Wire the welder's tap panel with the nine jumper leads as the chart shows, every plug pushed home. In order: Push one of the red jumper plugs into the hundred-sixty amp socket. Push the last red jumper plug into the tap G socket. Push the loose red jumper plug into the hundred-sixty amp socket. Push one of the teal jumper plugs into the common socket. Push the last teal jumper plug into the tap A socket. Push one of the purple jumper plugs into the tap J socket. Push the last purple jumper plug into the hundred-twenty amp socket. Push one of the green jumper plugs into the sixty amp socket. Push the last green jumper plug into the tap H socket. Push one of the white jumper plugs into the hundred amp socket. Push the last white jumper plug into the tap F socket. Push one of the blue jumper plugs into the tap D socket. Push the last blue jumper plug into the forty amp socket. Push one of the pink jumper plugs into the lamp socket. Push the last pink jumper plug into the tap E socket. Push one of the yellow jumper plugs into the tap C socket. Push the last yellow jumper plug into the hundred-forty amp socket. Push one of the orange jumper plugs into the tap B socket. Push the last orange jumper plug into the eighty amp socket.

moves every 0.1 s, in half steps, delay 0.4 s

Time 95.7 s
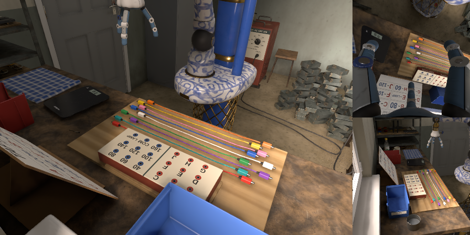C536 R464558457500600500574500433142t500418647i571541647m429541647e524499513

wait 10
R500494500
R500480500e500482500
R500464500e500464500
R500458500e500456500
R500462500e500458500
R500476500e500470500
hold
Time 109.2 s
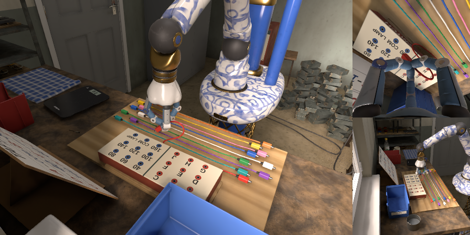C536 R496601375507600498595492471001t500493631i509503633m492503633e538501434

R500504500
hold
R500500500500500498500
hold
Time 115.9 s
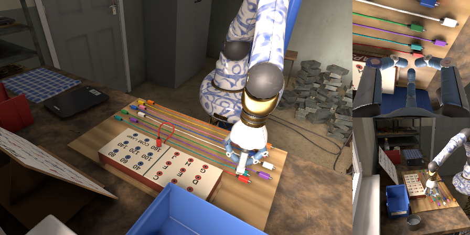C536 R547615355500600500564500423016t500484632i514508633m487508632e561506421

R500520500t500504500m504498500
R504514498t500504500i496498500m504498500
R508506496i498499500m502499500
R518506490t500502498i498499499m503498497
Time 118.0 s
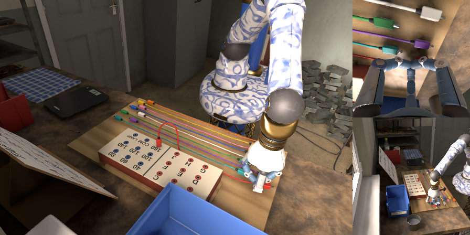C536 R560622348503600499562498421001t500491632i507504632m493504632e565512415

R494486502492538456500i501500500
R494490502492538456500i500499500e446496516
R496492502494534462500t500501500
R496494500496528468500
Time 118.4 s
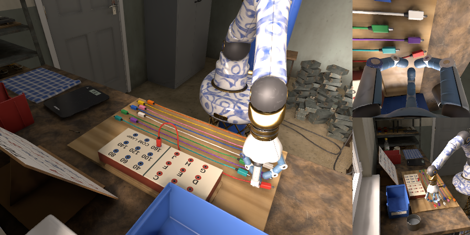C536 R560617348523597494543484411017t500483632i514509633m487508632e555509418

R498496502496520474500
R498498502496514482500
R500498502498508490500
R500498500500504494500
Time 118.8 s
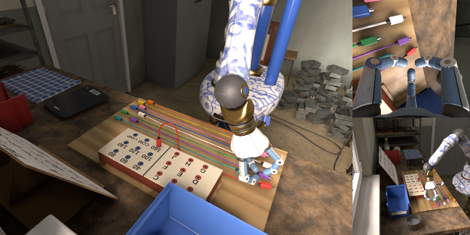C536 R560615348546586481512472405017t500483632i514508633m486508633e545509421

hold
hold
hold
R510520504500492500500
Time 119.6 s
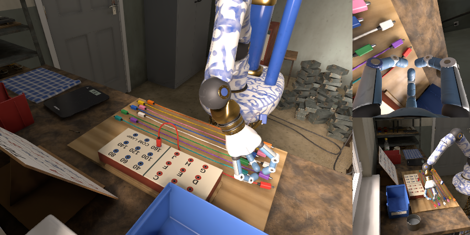C536 R560615348555580475499470405017t500484632i514508633m486508633e541510421

R502518500
R500512500
R500508502
R500506500
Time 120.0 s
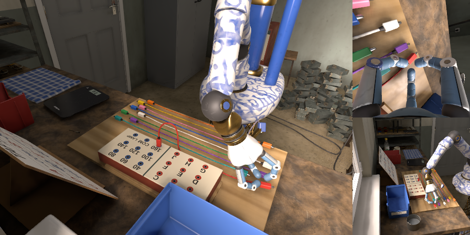C536 R563623348557580479506470405017t500484632i514508633m486508633e539514417

Rt500499501
R500504500m499499500
Rt500498501
Rt500502501i498499500m502498500
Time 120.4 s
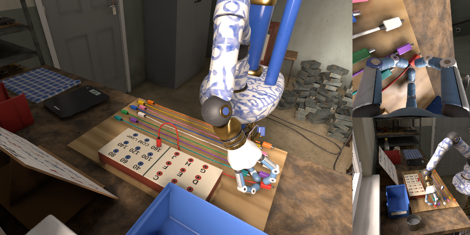C536 R563625349556580478506470405016t500485632i514508633m486509633e539515416

Rt500504501i496497500m504497500
hold
Rt500505500i496497500m504497500
R500504498t500505500i499500500m504497500
Rt500505500m502498500
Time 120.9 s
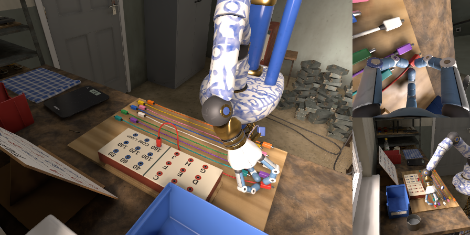C536 R563625349556580479506470405014t500485633i513507633m488508633e539515417

Rt500502497i496499497m503497497
Rt500504496i492496496m505496495
hold
Rt500505497
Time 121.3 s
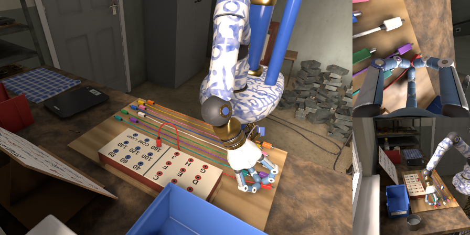C536 R563625349556580478506470405008t500489634i513506633m491507634e539515417

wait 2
R502494500
R502482500500500502500
R498462500m506496496
R490444502502504504500t500504497
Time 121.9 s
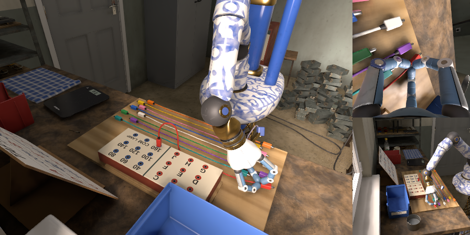C536 R563625349557580478506470405006t500489633i510506631m491506633e539515417

R476426508508512512500t500505497i497498498m507495496
R462414512514518520500m507495495
R444412518520524526500t500506496i496498497m508494494
R426420522522528532500i495497496
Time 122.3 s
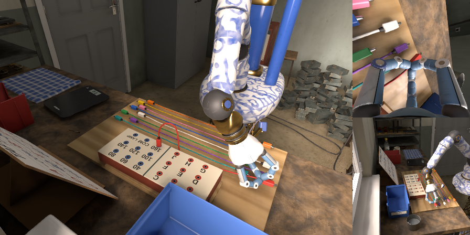C536 R562618349555581478505471405002t500491632i506503630m492506632e541511420

R408442526524530534500t500507496i494497496m509493493
R396468528524530534500t500507495i494496495m509493492
R394494528528528536500
R406512526530524538500m510492492e520518466
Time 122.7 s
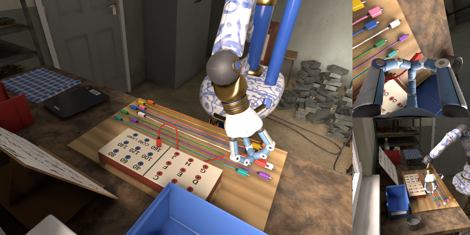C536 R549600352535592481493483402001t500491632i506503630m492506633e551500431

R436528516530516536500e528528454
R466536508528510532500
R486532502522504524500
R496524500516500518500
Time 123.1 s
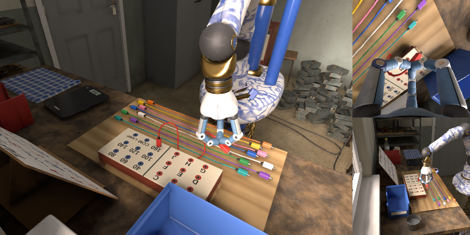C536 R527597359507600495475497403001t500491632i506503630m493506633e554501429

R498516500510500512500t500506496i495497496m508493493
R500508500t500505497i496498498m507494495
R502502500502500502500
hold
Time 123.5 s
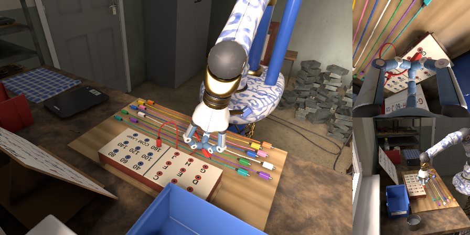C536 R521604360489599512471508405001t500491632i506503630m493506633e559507420

R500500500m507494494
hold
hold
hold
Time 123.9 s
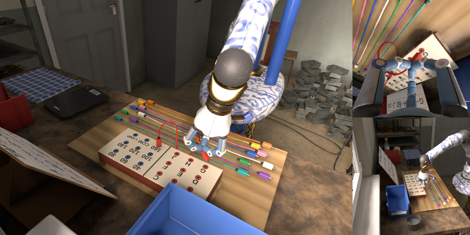C536 R522605360487598514470510405001t500491633i506503631m493506633e560508419

R498508500500500502500
R496516502500500504500
R494518500
R492516498500500502500
R490512498
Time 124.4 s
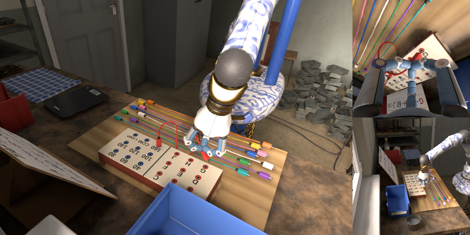C536 R521605360486598514470509405001t500491633i506503631m493506633e560509419

R492508498
R500502496496498496500
R506498494494498494500
R510496492492500492500
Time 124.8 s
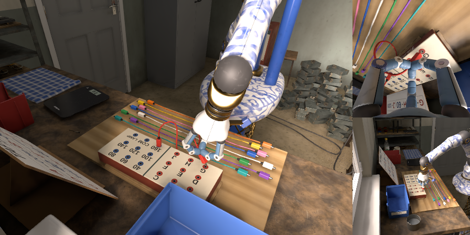C536 R520609360484598514470509405001t500491633i506503631m493506633e560510417

R514498490490500488500t500507496i495497496m508494493
R516498490488500488500i494497495m509493492
R516500488490500488500t500508495i493496495m510492492
R514502488490500488500
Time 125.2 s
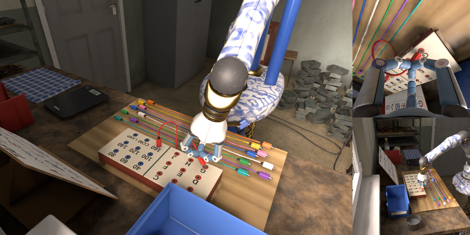C536 R520609359487599511471507405001t500491633i506503631m493506633e558509418

R512504490492500490500
R508508494494500494500
R506512496
R502516498
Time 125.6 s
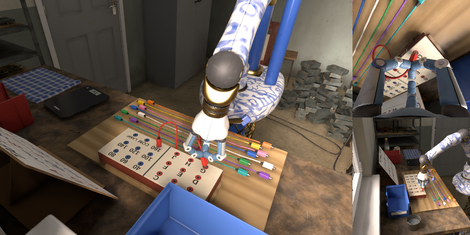C536 R523608356496600504471502404001t500491632i505503631m492506633e556507420

R502520500500500498500
R502524500
R500524500
R500522500
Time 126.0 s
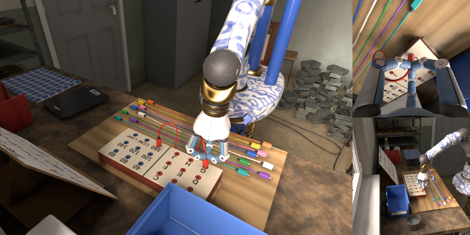C536 R525608355499600500471499404001t500491632i506503631m492506633e555507421

R500522500
hold
hold
hold
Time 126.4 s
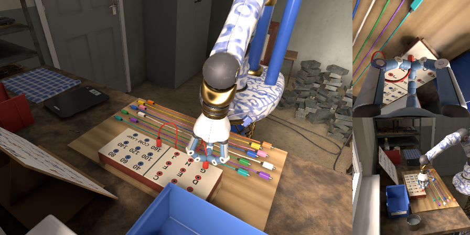C536 R525610355500600499471499404001t500492631i506504631m492507633e555507420

hold
hold
hold
hold
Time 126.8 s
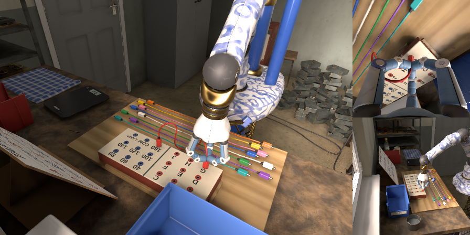C536 R525610355500600499471499404002t500491632i506504630m492507633e555507420

hold
hold
R500510500m511492492
R500500500t500505497i495497497m508494494
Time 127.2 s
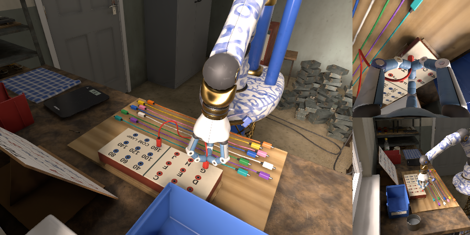C536 R525610355500600499471499404002t500491632i506504630m492507633e555507420

R498498500t500499499i501501499m501498497
R498498500t500493500i507504501m495501499
R500494500t500492501i508505502m493502500
R500486500t500492501i508505502m493503501
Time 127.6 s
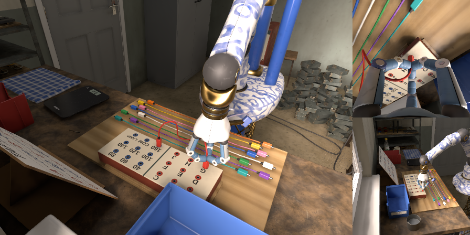C536 R525610355500600500471500404002t500491632i506504631m492506633e555507421

R502470498t500497501i504502502m496502501
R506454494i501501500m499501500
R522440476t500501500
R534438464502496500500
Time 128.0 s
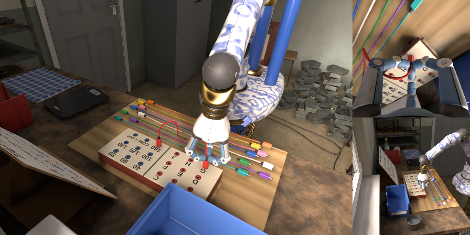C536 R525609355500600500471500404013t500485632i512507632m488507632e555507421

R504456490510480504500
R460478532516462508500
R428496566520452508500
R414506582522450508500
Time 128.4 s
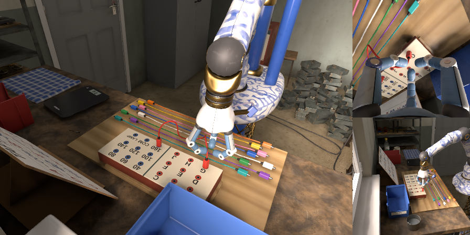C536 R529596351500600500472500404018t500483633i514508632m486509632e557505422

R408510588522450510500
R406512590522450510500
R406512592522450512500e488488520
R408512592522452512500
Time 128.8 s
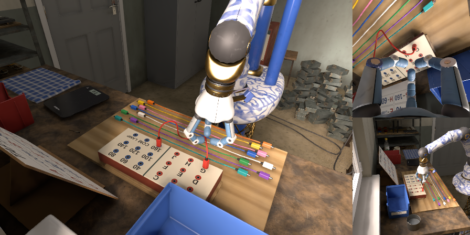C536 R518594360493599510500510401017t500484633i514508632m486509632e553504425

R408512590522450510500
R406514590522450510500
R408518590522450512500m500499500
R410518592520450512500
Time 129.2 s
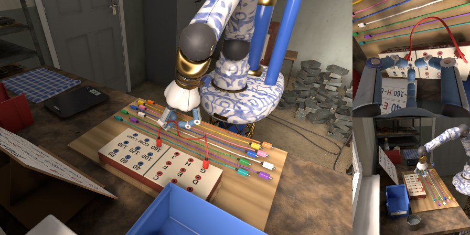C536 R497596380479596520535527410017t500484633i514508632m486509632e549501430

R408520594520452512500i501496500
R408524594520452512500i502492500
R424536578518458508500i502494500
R446546554514470506500i500499500
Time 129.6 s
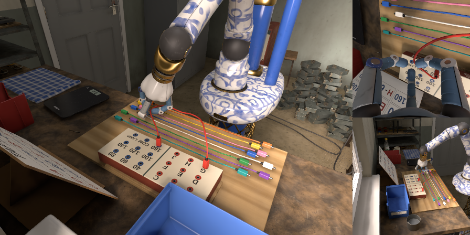C536 R477600398464590524562542434019t500484633i513513633m486509632e545499436

R470548530506482506500
R488542514502492504500
R498528504
R498512500
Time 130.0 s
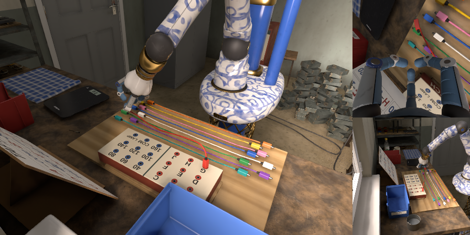C536 R458606416451584522576554464017t500484633i515507632m486508632e539500436

R500504500
hold
R500500500
hold
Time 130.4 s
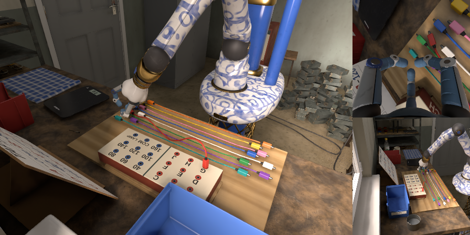C536 R455614419448583521577556469017t500484633i514508632m486508632e537503432

hold
hold
hold
hold
hold
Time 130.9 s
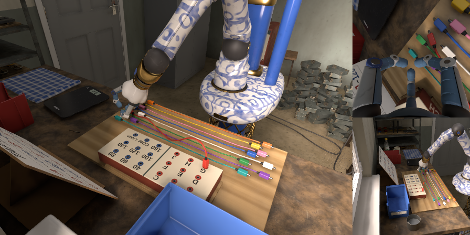C536 R455614419448583521577556469017t500484633i514508632m486508632e538503432

R508496500494510496500t500494500i505503500m495503500
R518494498490520490500t500491500i507505500m493504500
R526490498484528486500m493504500
R534490496480536482500t500496500
R542490494476546476500i502501500
R546494494472550474500
R546498494472552474500
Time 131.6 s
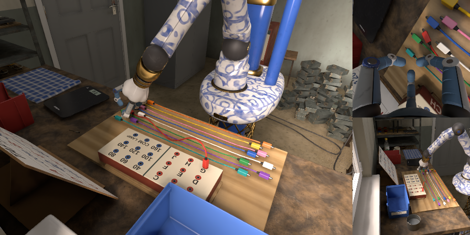C536 R459613419456587521575549455031t500476633i520512632m480511632e536501436

R546502496472550474500
R542506496474544476500
R536508498478538478500
R526508498484530482500
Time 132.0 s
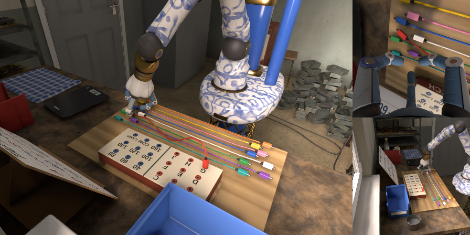C536 R469612417479597515559525423034t500475633i521513632m478512632e534498443

R518506498488520488500
R510504500492512494500
R504502500
hold
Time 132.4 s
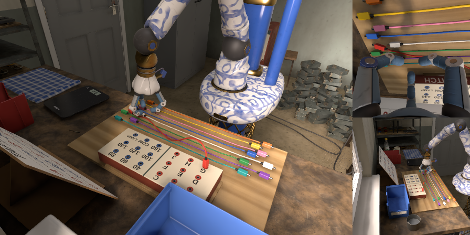C536 R478613416497600503536504407034t500475633i522513632m478512632e532497447

R500500500500500498500
hold
hold
hold
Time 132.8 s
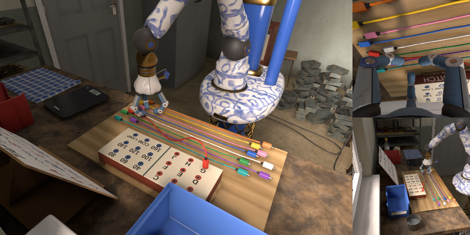C536 R479614416499600500531500405034t500475633i522513632m478512632e532497448

R500516502
R498534504
R498538502
R500536502
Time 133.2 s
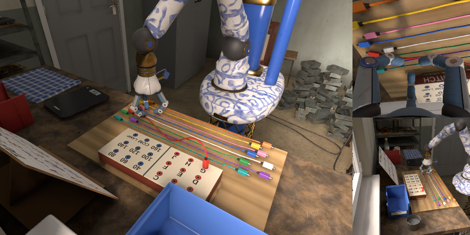C536 R479614416500600500531500405034t500475633i522513632m478512632e531497448

R500528502
R500520500e496508486
R500512500
R500506500
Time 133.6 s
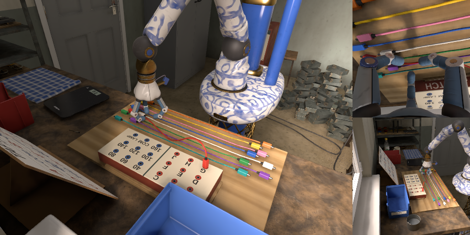C536 R479622417500600500531500405034t500475633i522513632m478512632e528500446

hold
hold
hold
hold
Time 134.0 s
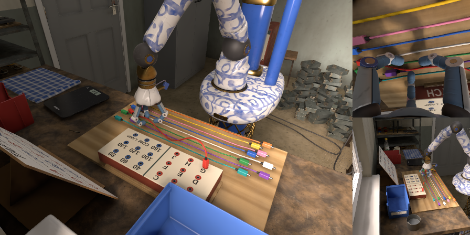C536 R479625417500600500531500405034t500475633i522513632m478512632e527501444

Rt500504500i498499500m502499500
Rt500506500i496497500m504498500
hold
Rt500504500i496497500m504498500
Rt500503500i496498500m504498500
Rt500503500i496498500m504498500
Rt500503500i496498500m504497500
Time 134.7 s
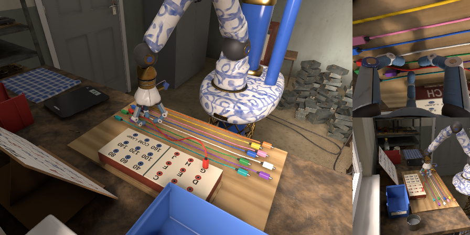C536 R479625417500600500531500405028t500479633i519511633m480511633e527501444

Rt500504500i496498500m504497500
Rt500504500i496498500m504497500
Rt500504500i496498500m504498500
Rt500504500i496498500m505498500
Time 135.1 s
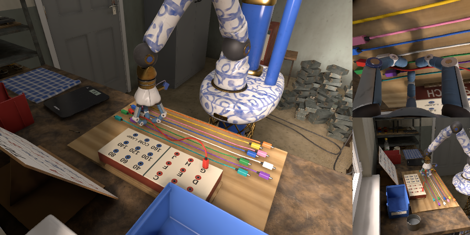C536 R479625417500600500531500405019t500483633i515509633m485509633e527501444

Rt500505500i496497500m505498500
Rt500505500i496497500m505498500
Rt500505500i495497500m505497500
Rt500506499i494497499m505497499
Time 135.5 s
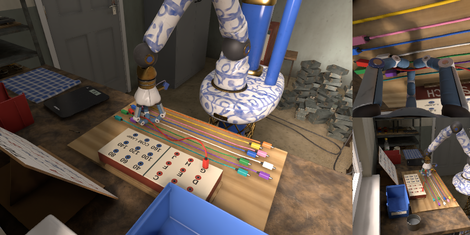C536 R479625417500600500531500405009t500488633i511506633m489506633e527501444

Rt500506499i493497499m501499499
Rt500503498i495498497m504497497
Rt500505496i492496494m508495494
Rt500507494i490494491m511492492
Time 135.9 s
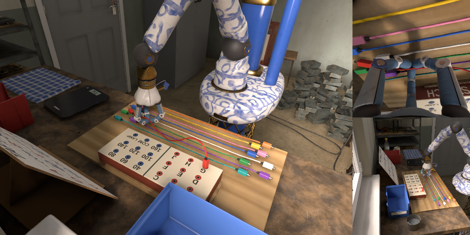C536 R479625417500600500531500405003t500492634i509504635m492505634e527501444

Rm511493492
hold
hold
R500492500
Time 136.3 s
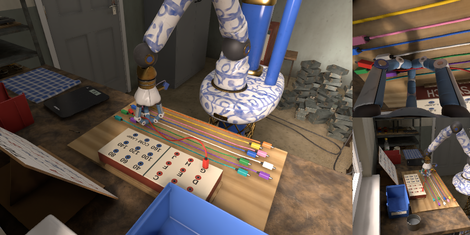C536 R479625417500600500531500405000t500493634i507503634m492505634e527501444

R498482500
R498472500
R496464502
R496452502
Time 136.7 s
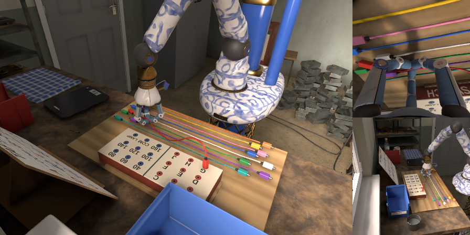C536 R479625417500600500531500405000t500494633i506503634m493505633e527501444

R496446502
R494442498
R488444494500498500500
R480452488500494500500
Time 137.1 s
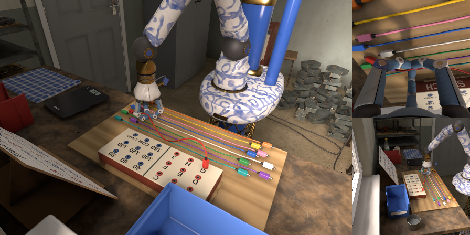C536 R478618417500600500531500405000t500494633i506503634m493505633e530498447

R472460478500492500500
R466474468500488500500
R462486464500486500500
R462494466500486500500
